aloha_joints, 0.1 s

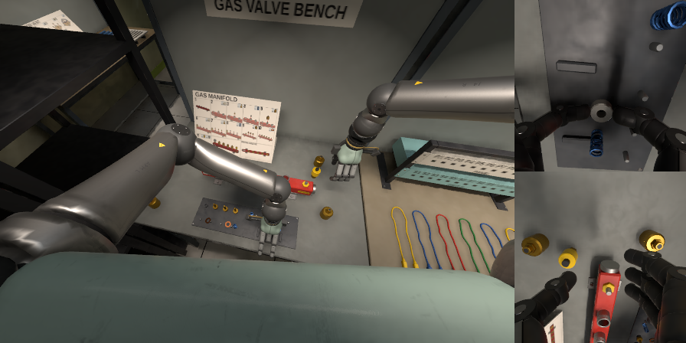R joints 109 44 -131 103 -61 8 -35, 517 -292 178, -1 1 -100, -100 -2 1, 55, tips 0 -37 144, 23 35 146, 0 36 147, -23 36 147. L joints 72 0 -117 98 -65 -22 -2, 322 -44 7, 0 -1 -100, 99 -17 0, 22, tips 0 22 129, 23 -102 129, 0 -18 131, -23 -100 131. Torso joints 898. Base. Head 2 57. Camera 126 1 751, 54 2 -84, 4 -100 0
[1.251, 0.003, -2.036, 1.716, -1.142, -0.384, -0.035, 0.17, 0.000, 0.022, 0.129, 0.023, -0.102, 0.129, 0.000, -0.018, 0.131, -0.023, -0.100, 0.131, 1.907, 0.773, -2.280, 1.798, -1.059, 0.139, -0.614, 0.44, 0.000, -0.037, 0.144, 0.023, 0.035, 0.146, 0.000, 0.036, 0.147, -0.023, 0.036, 0.147, 0.898, 0.000, 0.000, 0.000, 0.043, 0.995]

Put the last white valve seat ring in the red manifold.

[1.251, 0.003, -2.036, 1.715, -1.142, -0.384, -0.036, 0.04, 0.000, 0.019, 0.127, 0.023, -0.096, 0.134, 0.000, -0.013, 0.128, -0.023, -0.096, 0.134, 1.907, 0.774, -2.280, 1.798, -1.059, 0.139, -0.615, 0.44, 0.000, -0.038, 0.144, 0.023, 0.035, 0.146, 0.000, 0.037, 0.147, -0.023, 0.036, 0.147, 0.898, 0.000, 0.000, 0.000, 0.044, 0.995]
